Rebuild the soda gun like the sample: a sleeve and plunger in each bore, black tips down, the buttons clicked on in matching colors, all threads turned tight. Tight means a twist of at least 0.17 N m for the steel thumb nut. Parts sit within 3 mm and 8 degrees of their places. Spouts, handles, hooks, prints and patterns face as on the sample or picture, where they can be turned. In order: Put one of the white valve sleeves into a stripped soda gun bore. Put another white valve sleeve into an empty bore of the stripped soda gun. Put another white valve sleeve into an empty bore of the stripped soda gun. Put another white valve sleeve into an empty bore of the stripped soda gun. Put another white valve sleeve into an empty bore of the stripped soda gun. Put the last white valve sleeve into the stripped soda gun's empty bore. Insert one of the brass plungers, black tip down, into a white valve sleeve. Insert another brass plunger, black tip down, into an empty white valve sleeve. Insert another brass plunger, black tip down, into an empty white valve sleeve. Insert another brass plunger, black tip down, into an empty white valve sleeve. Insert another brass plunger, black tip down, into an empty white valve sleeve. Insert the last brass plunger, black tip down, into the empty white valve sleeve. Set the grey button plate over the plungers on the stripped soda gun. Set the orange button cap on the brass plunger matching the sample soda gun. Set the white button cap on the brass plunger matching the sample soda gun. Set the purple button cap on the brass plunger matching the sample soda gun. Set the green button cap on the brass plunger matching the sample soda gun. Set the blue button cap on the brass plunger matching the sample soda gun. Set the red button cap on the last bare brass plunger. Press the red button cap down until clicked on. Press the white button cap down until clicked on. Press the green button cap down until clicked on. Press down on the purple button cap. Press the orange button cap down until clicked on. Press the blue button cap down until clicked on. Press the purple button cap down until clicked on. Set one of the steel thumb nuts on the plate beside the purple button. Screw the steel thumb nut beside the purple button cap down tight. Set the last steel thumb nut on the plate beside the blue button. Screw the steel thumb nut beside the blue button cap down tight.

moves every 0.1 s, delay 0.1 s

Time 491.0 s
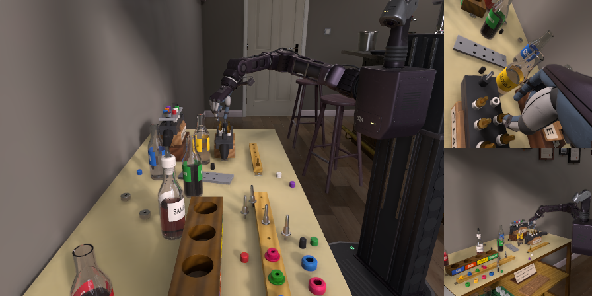C521 R498577530498600498427498432015t513520604i513559605m505536562r492534554l482533548e562530594

R530495462500517500500r500500501l500500501e499478487
R531500461500518500500l500500501e495480482
R531502461500519499500l501500501e491481474
R530503461499519499500l501500501e489482469
R530505462499519500500e488483464
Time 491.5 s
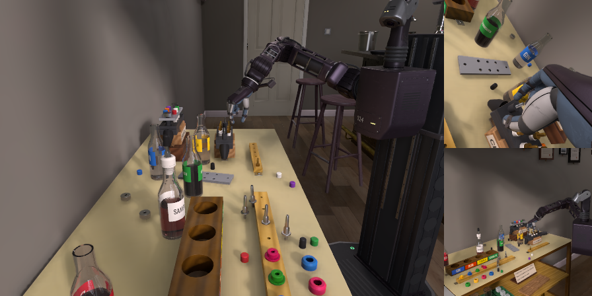C521 R513577510498600500409498459015t513520604i513559605m505536562r492534555l482533549e559519582

R530508463500519500500l500500501e487485458
R527517465500519499500e486492454
R522527471499518499500e486500454
R516537480499518500500e484511458
R510542488500517500500e486514462
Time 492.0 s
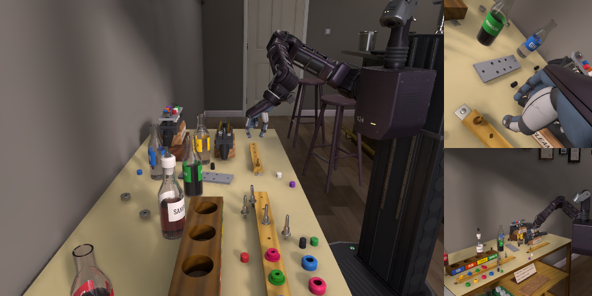C521 R526588494498600500400498492015t513520604i513559605m505536562r492534555l482533550e552517559

R504537495500511499500e492510471
R502527498e496507484
R502514500500501500500
hold
hold
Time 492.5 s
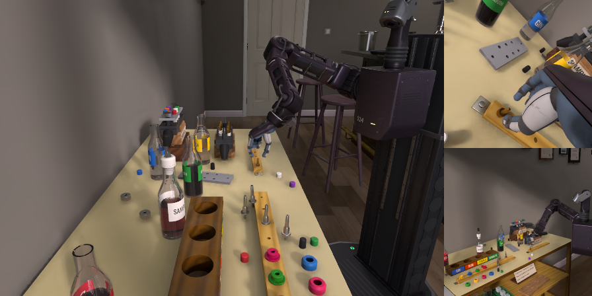C521 R527601493499600500400499502015t513520604i513559605m505536562r492534555l482533550e549521550

hold
R500506499
R500513499
R501515499
R501512499
R501509499
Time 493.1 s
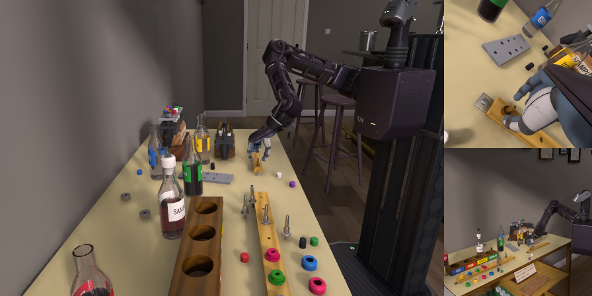C521 R527606493499600500400499502015t513520604i513559605m505536562r492534555l482533550e547525549

R501506500t500504500i500495500
R501504500
Rt500504500i500494500
Rt500504500i500494500
R501500499i500494500
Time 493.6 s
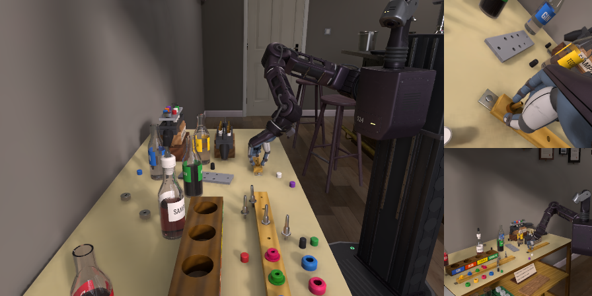C521 R527608493499600500400499502008t513524604i513553606m505536562r492534555l482533550e547526549

Rt500504500i500499499
Rt500504500i500500499
Rt500504500
Rt500501500
Rt500504499i501494499
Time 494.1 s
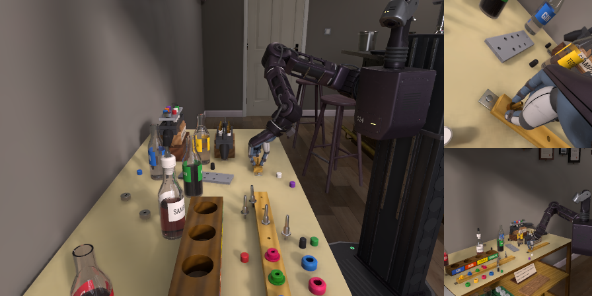C521 R527608493499600500400499502004t513528605i513553605m505536562r492534555l482533550e547526549

Rt501509497i502489497m500500498r500500498l500500498
Rt501513495i502486495m500500497l501500498
Ri502488496r500500498
Rt502514495m500500497r500500498l501500498
Rr500500498
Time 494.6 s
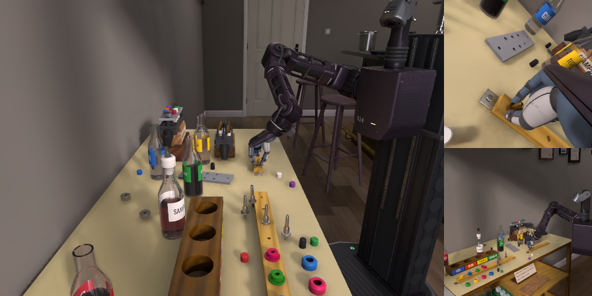C521 R527608493499600500400499502002t513528604i513550605m506536559r492534553l483533548e547526549

Rm500500497r500500498l500500498
Rr500500498l500500498
R501498499
R501490499t502513496m500500498r500500498l500501498
R501480499e505485504
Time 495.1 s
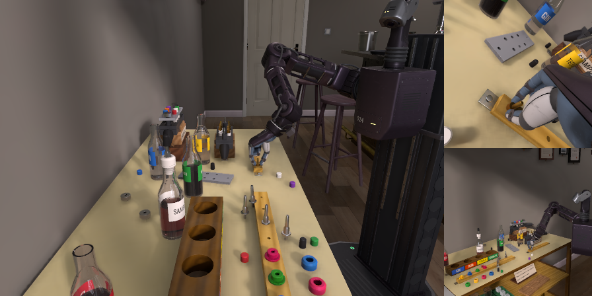C521 R527607493499600500400499502002t513529604i514550605m506537556r492534550l482533545e547525549

R501473499500499501500i502488495m500500498r500501498e507481506
R501468500500497501500e509479511
R498459503500492500500e513476522
R493450508500486500500i501488496m500501499r500501499l500501499e518475534
R484453517500483500500e518483544
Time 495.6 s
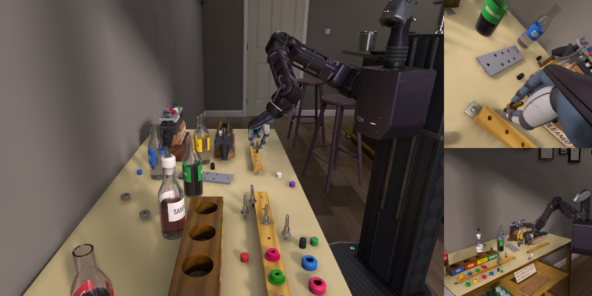C521 R525587495498600500400498490002t513529604i514550605m506537554r492535548l482534544e553514558

R475460526500482500500e515499551
R467473534500482500500e511515553
R463484539500482500500
R462491540501482500500
R462495539501482500500
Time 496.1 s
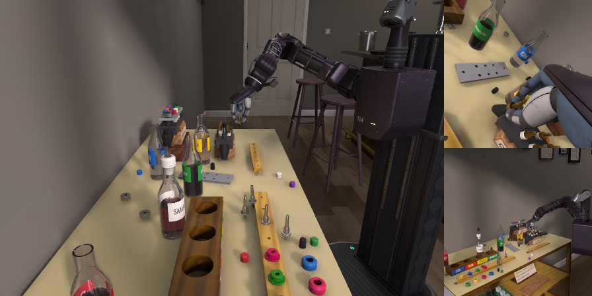C521 R508574513499600499409499459002t513529604i513551605m506537553r492535548l482535543e560520583

R464505537500482501500
R469517533500483501500
R481524521501487501500e497519507
R493523508501493501500e497511502
R500514500501497501500
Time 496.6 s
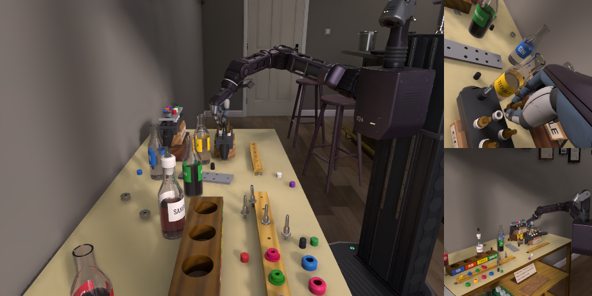C521 R494582527499600498422498438002t513529604i513551605m506537553r492535548l482535543e559530589

hold
hold
hold
R502500500500500501500t503519493i503481492
Rt504523490i504477489
R502502500
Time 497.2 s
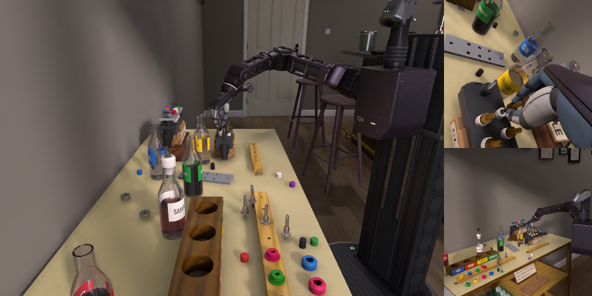C521 R495584527498600499422498437002t513530604i513550605m506537553r492535548l482535543e559531590

R502504499t504523490
R501506499i504477489
R501508499
R501509499
R501509500
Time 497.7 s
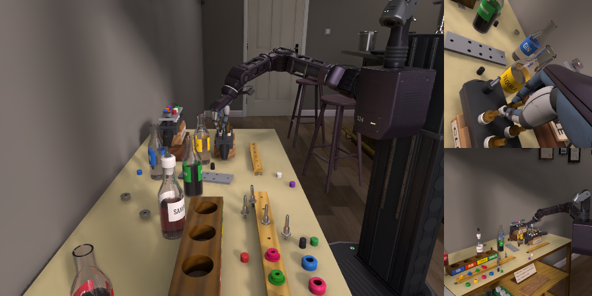C521 R495587527498600499422498437001t513530604i513550605m506537553r492535548l482535543e559532590

R501509500
R501508499
R501506499
hold
hold
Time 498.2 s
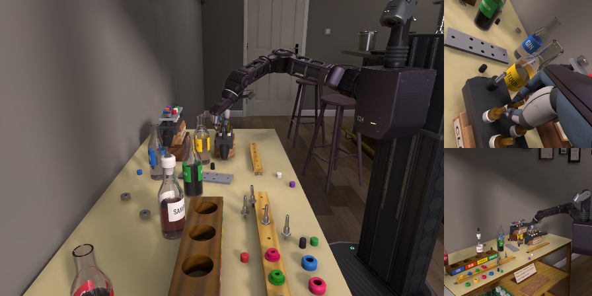C521 R495589527497600498422497437001t513530604i513550605m506537553r492535548l482535543e559533590

R500502500t502512496i502488496
R501499500t500499500i500499500
R501499499t500498500i500502500
Rt500496500i500504500
Rt500497500
hold
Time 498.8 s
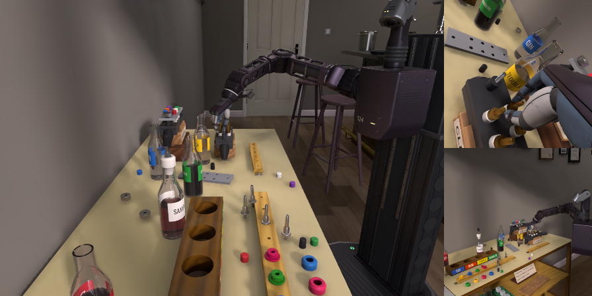C521 R495589527498600499422498437007t513526604i513554605m506537553r492535548l482535543e559533590

R501497499t500497500m500499504r500500502l500499503
R501485499i500501500m500499506r500499503
R501473499t500493500i500505500m500499506l501498503
R502470496500498501500t500482500i500517500m500500503r500497503l500499503e503489499
R505475490501495502500t500476500i500524500m500501503r500498503l500499503e502488497
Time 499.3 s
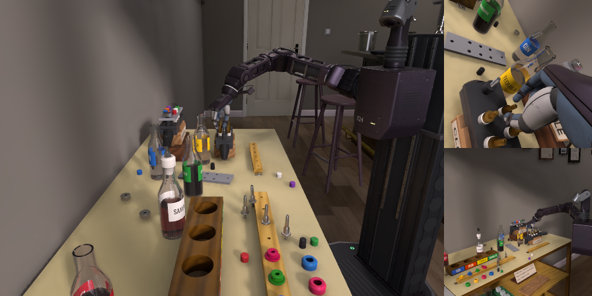C521 R495582527498600499422497437014t513520604i513558605m506536559r492534551l482533546e560530590

R512487476502491502500m500500503l500500503e497490491
R516498461503488503500e491494483
R511507452503487503500t500496500r500500501e486496474
R502510451503487503500e482499466
R492511452502487504500r500501501e480504461
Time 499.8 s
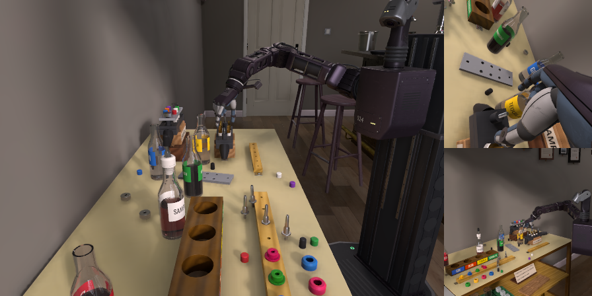C521 R499579510493600502436497423048t513498604i513580605m506536562r492533554l482533550e554526579

R483510455502487504500
R478510457502487504500r500501501
R475513459503487504500
R477522464503487504500r500500501
R480531470502487504500
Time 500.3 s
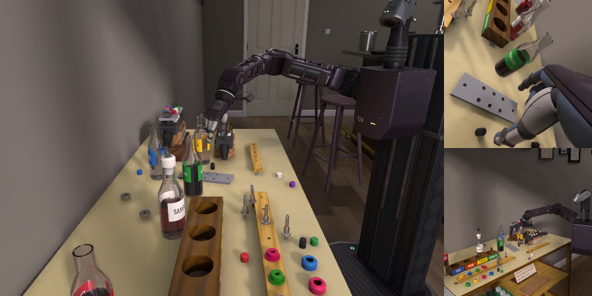C521 R489586487486599505457498410048t513498604i513581605m506536562r492534555l482533550e545536555

R487539481502487504500
R493544489502488504500
R497537496502493503500e499524489
R500526499e500513495
R501514500
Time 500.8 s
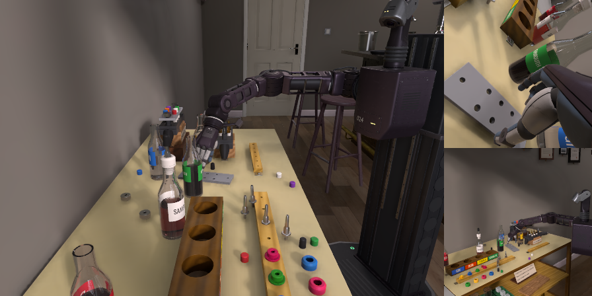C521 R483605479480598505474500403048t513498604i513581605m506536562r492533555l482533550e543551545

hold
hold
hold
R501505500499500500500
R501511500498499501500
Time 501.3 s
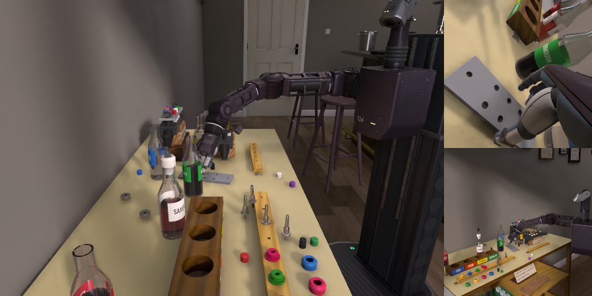C521 R483609479480598505474500403048t513498604i513581605m506536562r492533555l482533550e543552545

R501511500
R501508500
hold
R502501499
hold
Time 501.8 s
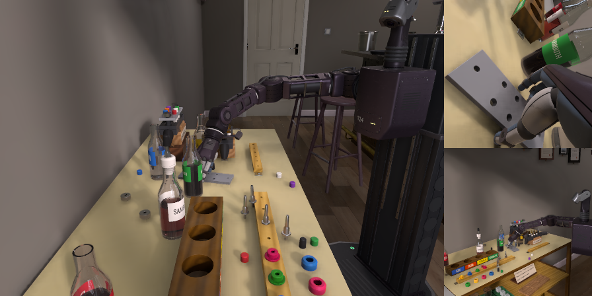C521 R483613479479598503475498403048t513498604i513581605m506536562r492533555l482533550e543555545

Rt500505500i500495500
hold
Rt500505500i499495500
Rt500505500i499495500
Rt501505500i500495500
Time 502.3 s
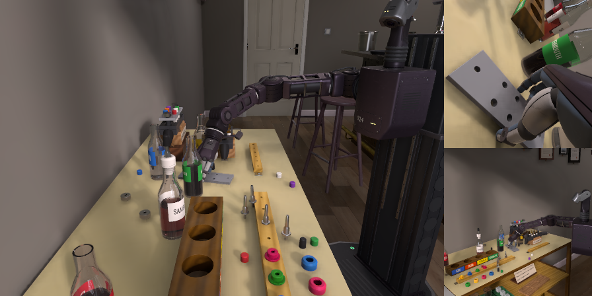C521 R483612479479598504475498403041t512502604i512574605m506536562r492533555l482533550e543555545

Rt500505500i500495500
Rt500505500i500501500
Rt501503500i501497500
Rt501507501i501492500m500500498r500501498l500500499
Rt501507501i501490500m500500497r500500497l501500498
Rt501509500
Rm500500497r500500498l501500498
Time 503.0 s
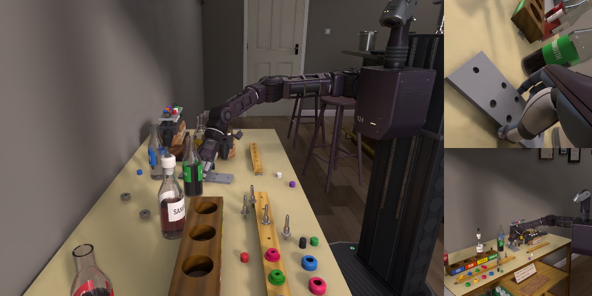C521 R483612479479598504475498403037t512504605i513571605m506536559r492534553l483533548e543555545

Rm500500497r500500498l500500498
Rr500500498l500500498
Rm500500497r500500498l500500498
hold
R501498500t502509500r499501498l500501498
R501496500m500501499
R500494499
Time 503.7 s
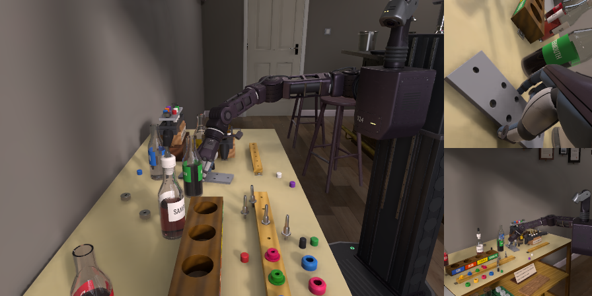C521 R483612479479598504475498403037t513504604i513571606m506537555r491534549l482534544e543555546

R501491499500500500500
R501490499t500509500r500501499l500501499
R501489500
R501489499
R501491499
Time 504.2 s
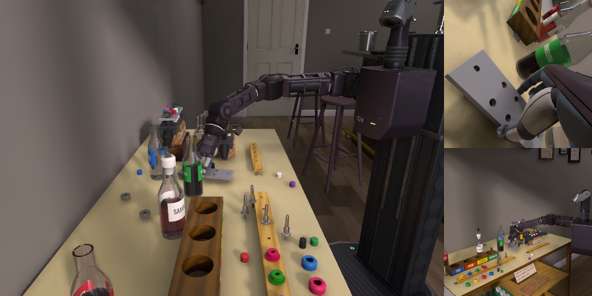C521 R483608479479598504475498403037t513505604i513571606m506537554r491535548l482535543e543552546

R502495499
hold
hold
hold
R501487500
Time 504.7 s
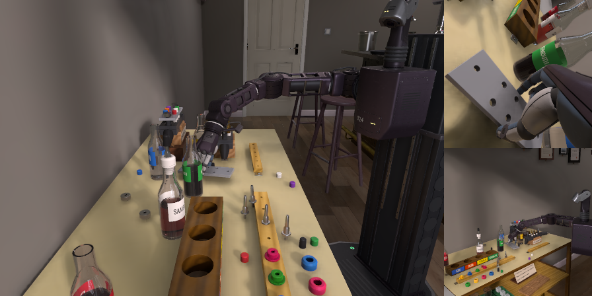C521 R483607479479598504475498403037t513505604i513571606m506537554r491535548l482535543e543552546

R501473500500501500500
R501459499500503500500e501474501
R502452499500507500500t499509500m500500499e503467502
R502449499500512500500e504464500
R502452499501516500500e506465497
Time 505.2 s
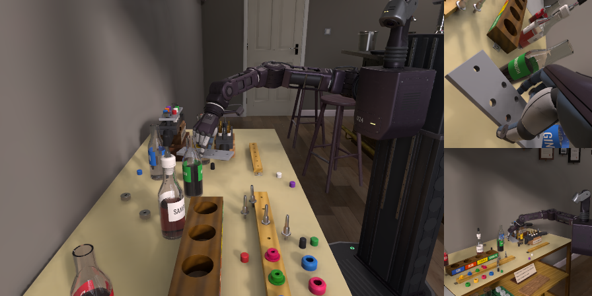C521 R483587479480598505465498406037t513505604i513571606m506537554r491535548l482535543e544538547

R501451499501518500500e508465494
R501451499500518500500e509467492
R503452502500518500500e511469494
R507454507500519500500e512468498
R515465518500518500500e513469513
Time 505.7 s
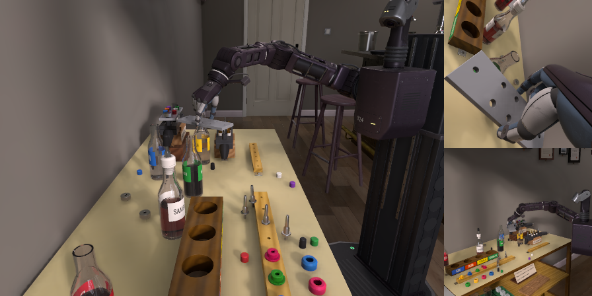C521 R484562481483598512436499423037t513505604i513571606m506537553r491535548l482535543e549520545

R522479528500518500500e515470526
R525495535500518499500e516475532
R526507536500518499500e514483532
R525514536501518499500e510494533
R523516537501519499500e507500532
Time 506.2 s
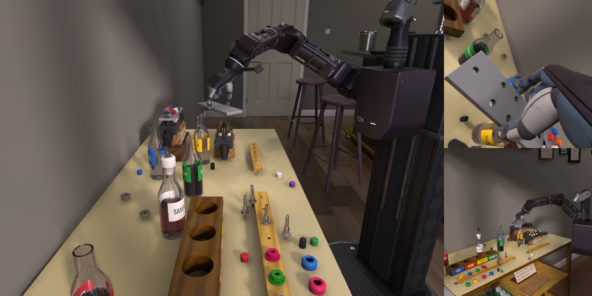C521 R497560499488598517415499448037t512505604i513571606m506537553r491535548l482535543e556510561

R518518538500518499500e504508531
R514520539500518500500e504510529
R507521540500518500500
R501521539501518499500
R496522539501519499500
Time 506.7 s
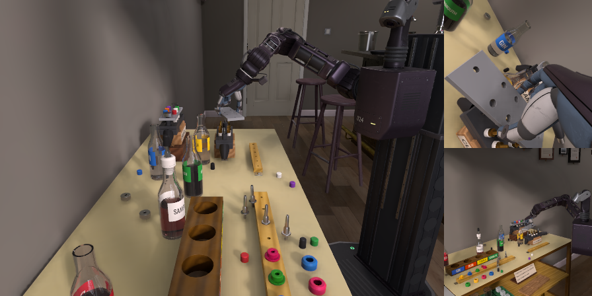C521 R502571520495598520402499479037t512505604i513571606m506537553r491535548l482535543e559514576

R493522537501518499500
R493517530500514500500
R495512521500510500500e501504506
R498505509501505500500
hold
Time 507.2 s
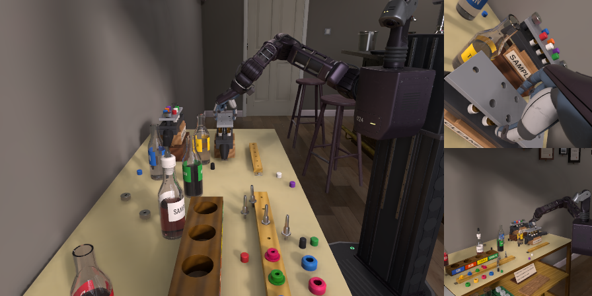C521 R499580534500598520400500502037t512505604i513571606m506537553r491535548l482535543e559518580

hold
hold
hold
R501499500500500502500
R501500499501500503500
R501502499
